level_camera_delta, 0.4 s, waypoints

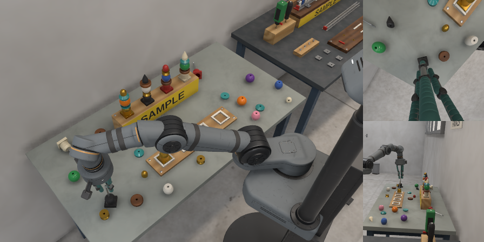R -267 1064 605, 0 99 16, 86 -8 50, 24. Base. Camera 2027, 0 76 65, 100 0 0

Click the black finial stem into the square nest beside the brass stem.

R500552499482500500500 B500500500
